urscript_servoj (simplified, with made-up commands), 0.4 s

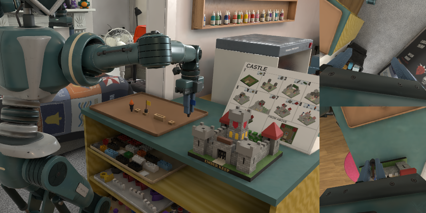R joints 61 118 -69 118 -81 80 -67, 233 -526 930, 0 -2 -100, 93 -36 0, 15. L joints 127 42 -110 87 -63 98 -137, 478 233 1102, 0 0 -100, 0 100 0, 110. Torso joints 343. Base. Camera -820 -830 1322, 88 35 -33, 38 -93 2
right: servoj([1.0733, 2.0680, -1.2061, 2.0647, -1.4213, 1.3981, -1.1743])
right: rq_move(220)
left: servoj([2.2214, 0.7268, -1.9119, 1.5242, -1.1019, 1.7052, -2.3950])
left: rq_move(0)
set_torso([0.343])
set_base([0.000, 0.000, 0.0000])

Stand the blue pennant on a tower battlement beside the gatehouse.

right: servoj([1.1334, 2.2558, -1.2688, 1.9535, -1.3682, 1.4390, -1.4751])
right: rq_move(232)
set_base([0.000, 0.000, -0.0001])
